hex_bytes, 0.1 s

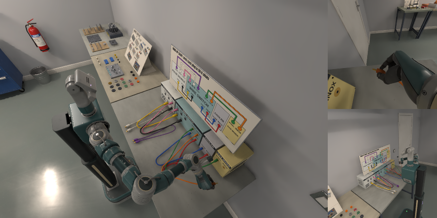R 300 992 258, 60 79 8, 11 2 -99, 2, tips 17 35 124, 16 59 126, 7 45 62, -10 43 55, -22 42 50. Base. Camera 1979, 0 76 65, 100 -1 0

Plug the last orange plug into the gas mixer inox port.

82F78F8178D87B577AFFF8008197ED8067E97EE800800800800800800800800800800800800
